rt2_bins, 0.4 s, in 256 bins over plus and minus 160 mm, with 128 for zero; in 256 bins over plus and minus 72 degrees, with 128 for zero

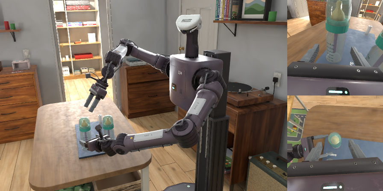R 600 -94 244, 57 9 -81, 16 -99 0, 70. L 620 -47 84, 33 -92 -20, -94 -33 0, 85. Base. Camera 739 1116 698, -33 -89 -32, -94 35 -3

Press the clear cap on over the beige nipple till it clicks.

0 105 122 144 128 128 128 92 114 168 143 128 128 128 59 128 128 128
